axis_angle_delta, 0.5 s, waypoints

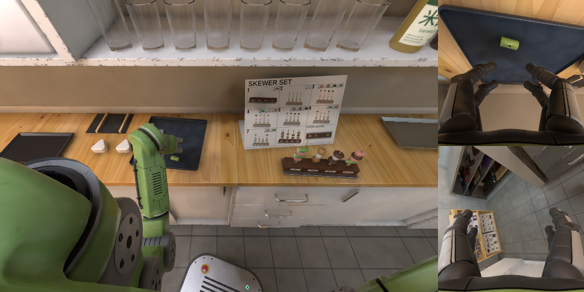R 214 -616 101, -44 -61 -66, -1 74 -67, 126, tips 18 -74 147, 18 74 147, -18 74 147, -18 -74 147. L 459 358 84, 52 20 -83, -34 94 1, 48, tips 18 32 147, 18 -32 147, -18 -32 146, -18 32 146. Base. Head 19 52. Camera 102 24 666, 58 20 -79, 33 -94 0

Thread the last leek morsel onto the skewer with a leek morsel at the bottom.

right position: 0.0 0.0 0.0; rotation: 0.40 -0.89 0.20 0.5; thumb: 0.0 0.0 0.0; index: 0.0 0.0 0.0; middle: 0.0 0.0 0.0; ring: 0.0 0.0 0.0
left position: 0.1 -0.4 -1.2; rotation: 0.00 -0.07 -1.00 15.6; gripper: 4.8; index: 0.0 0.0 0.0; middle: 0.0 0.0 0.0; ring: 0.0 0.0 0.0
base: 0.0 0.0 0.0
head: 0.1 0.0
